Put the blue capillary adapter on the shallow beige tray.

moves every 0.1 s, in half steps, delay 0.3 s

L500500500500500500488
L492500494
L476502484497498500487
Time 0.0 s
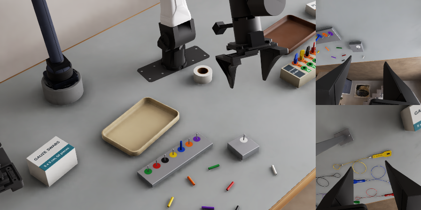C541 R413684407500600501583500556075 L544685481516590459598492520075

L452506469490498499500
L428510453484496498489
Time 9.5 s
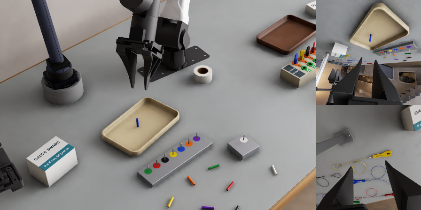C541 R413684407500600501583500556075 L484688483484574435595494469028

hold
hold
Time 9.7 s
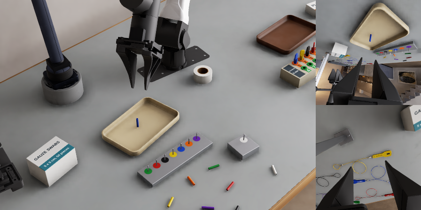C541 R413684407500600501583500556075 L484688483484574435595494469028

hold
hold
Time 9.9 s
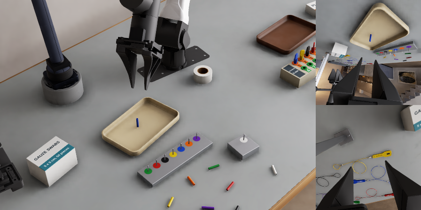C541 R413684407500600501583500556075 L484688483484574435595494469028

done
